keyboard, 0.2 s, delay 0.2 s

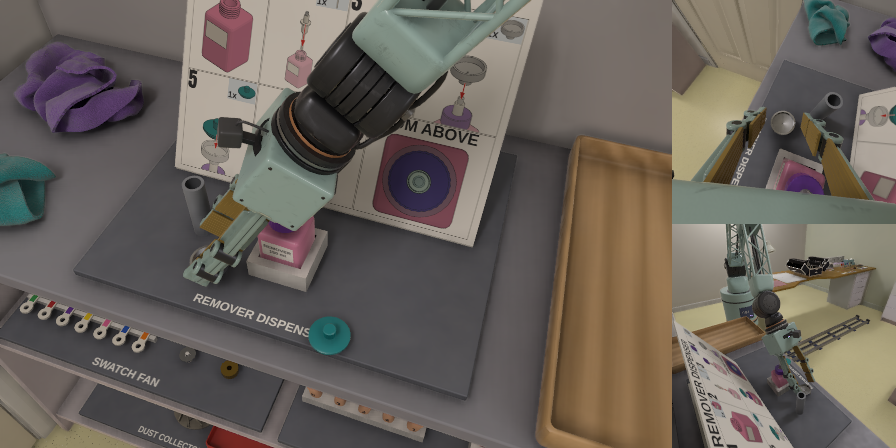R -159 592 462, -57 82 5, 10 0 99, 71. Camera 668, 1 76 65, 100 -1 0

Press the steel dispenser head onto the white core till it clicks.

> a2 f6 w1
